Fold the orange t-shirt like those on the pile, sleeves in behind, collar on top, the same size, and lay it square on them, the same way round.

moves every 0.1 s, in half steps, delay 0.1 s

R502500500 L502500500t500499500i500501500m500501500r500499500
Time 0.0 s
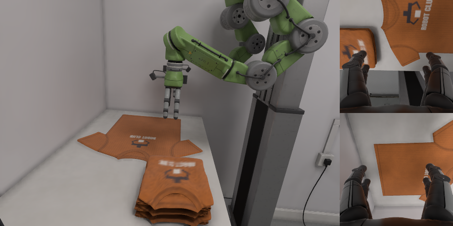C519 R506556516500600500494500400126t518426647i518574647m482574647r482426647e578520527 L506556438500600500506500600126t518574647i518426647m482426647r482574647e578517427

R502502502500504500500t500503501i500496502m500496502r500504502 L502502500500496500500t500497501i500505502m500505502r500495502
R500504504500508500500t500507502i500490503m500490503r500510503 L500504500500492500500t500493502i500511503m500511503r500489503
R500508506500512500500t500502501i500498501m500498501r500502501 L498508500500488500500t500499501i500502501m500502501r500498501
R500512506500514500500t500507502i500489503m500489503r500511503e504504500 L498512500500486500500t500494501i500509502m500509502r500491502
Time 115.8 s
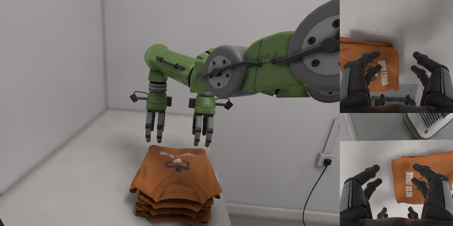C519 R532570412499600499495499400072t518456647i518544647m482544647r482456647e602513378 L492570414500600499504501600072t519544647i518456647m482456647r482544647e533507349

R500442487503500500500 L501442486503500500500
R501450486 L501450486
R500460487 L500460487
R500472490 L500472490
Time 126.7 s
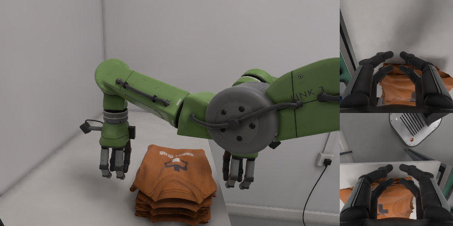C519 R549582366500600500493500400013t518486647i518514647m482514647r482486646e626524359 L469583370500600500506500600013t518514647i518486646m482485647r482515647e531521323

R497516500 L500518497
R496516499 L501520498
R494516501 L503522497
R492514501 L503522497
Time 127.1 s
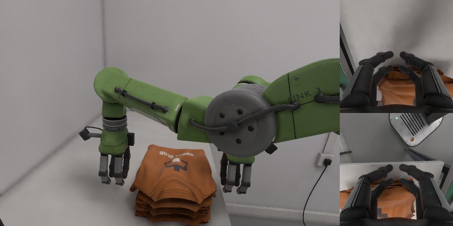C519 R548586366500600500493500400013t518486647i518514647m482514647r482486646e625525359 L469587369500600500506500600013t518514647i518486646m482485647r482515647e531522323

R492514501 L504520498
R490510500 L506516499
R492508501 L508514499
R493506499 L511510499
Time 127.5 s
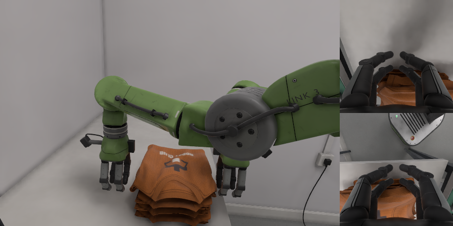C519 R545589367500600500493500400013t518486647i518514647m482514647r482486646e622526359 L469592369500600500506500600013t518514647i518486646m482485647r482515647e531523323

R494502501 L511506499
L508502499
R500500500 L508500499
L511498499
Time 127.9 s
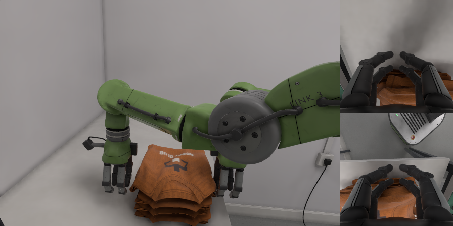C519 R544590367500600500493500400013t518486647i518514647m482514647r482486646e621525359 L471593369500600500506500600013t518514647i518486646m482485647r482515647e532524322

L511498499
L511496499
L514498499
L514498499
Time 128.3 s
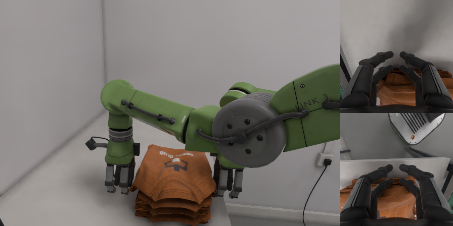C519 R544590367500600500493500400013t518486647i518514647m482514647r482486646e621526359 L473593369500600500506500600013t518514647i518486646m482485647r482515647e534525321

R500498500 L513496500
L513494500
L511492499
L511488499
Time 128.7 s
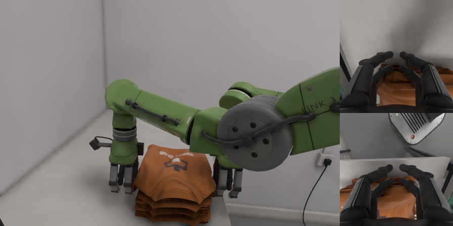C519 R543590367500600500493500400013t518486647i518514647m482514647r482486646e620525359 L475592369500600500506500600013t518514647i518486646m482485647r482515647e536525321

L511484499
L510484498
R500500500 L508484499
L510488500
